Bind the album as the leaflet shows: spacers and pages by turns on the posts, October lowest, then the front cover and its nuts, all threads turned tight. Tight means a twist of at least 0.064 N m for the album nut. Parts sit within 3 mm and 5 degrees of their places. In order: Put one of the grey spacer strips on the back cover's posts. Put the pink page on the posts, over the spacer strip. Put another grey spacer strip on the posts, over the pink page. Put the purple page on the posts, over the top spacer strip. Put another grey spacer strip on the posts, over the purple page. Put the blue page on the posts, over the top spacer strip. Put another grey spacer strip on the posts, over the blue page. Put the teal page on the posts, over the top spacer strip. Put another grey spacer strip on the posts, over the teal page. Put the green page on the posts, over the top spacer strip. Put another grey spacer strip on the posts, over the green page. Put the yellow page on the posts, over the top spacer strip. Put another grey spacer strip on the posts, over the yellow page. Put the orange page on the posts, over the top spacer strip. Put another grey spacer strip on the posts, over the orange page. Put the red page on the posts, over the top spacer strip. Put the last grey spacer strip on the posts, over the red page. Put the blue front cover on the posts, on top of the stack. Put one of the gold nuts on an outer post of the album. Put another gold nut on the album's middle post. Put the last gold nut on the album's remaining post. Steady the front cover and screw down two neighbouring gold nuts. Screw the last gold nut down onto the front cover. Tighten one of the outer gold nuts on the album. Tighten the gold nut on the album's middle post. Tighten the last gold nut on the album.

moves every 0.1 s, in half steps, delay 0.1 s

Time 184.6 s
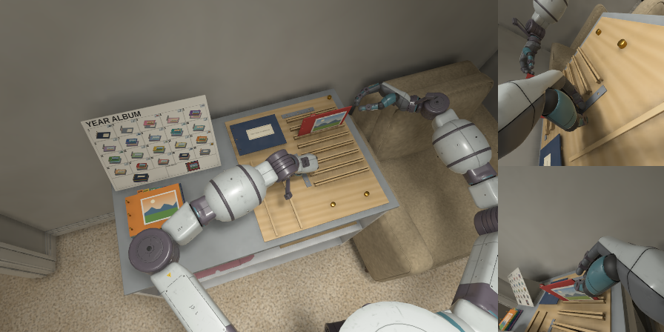C564 R607729428409531472471499596013t521542654i530574654m506575654e698729310 L546762375489593534405501468013t521459654i530425654m506425654e435708286

L477500493
L473500492
L479498492
L489494495
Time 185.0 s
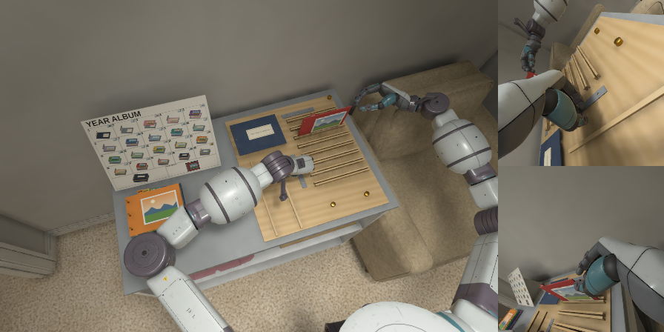C564 R607729428409531472471499596013t521542654i530574654m506575654e698729310 L542762374489593534405501468013t521459654i530425654m506425654e432709283

L496488499
L500488500
L500490500
L505494497494500498500e507490506
